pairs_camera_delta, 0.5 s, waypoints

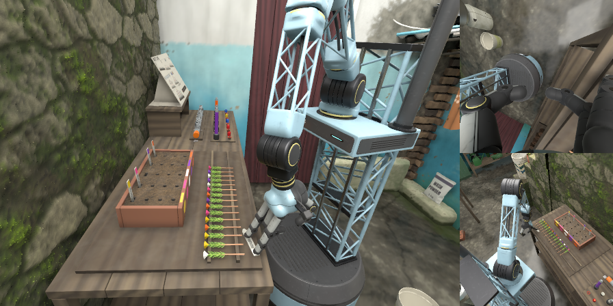R 184 225 696, 24 83 51, -92 36 -15, 32, tips 0 -29 158, 30 123 158, 0 26 160, -30 126 156. Camera 553, 4 -89 -44

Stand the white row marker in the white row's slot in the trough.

position x=-2 y=+5 z=-9 rotation rx=+0.3 ry=-0.3 rz=-0.4 grip=+1 thumb thumb_x=+0 thumb_y=+0 thumb_z=+0 index index_x=+0 index_y=+4 index_z=-4 middle middle_x=+0 middle_y=+0 middle_z=+0 ring ring_x=+0 ring_y=+0 ring_z=+0
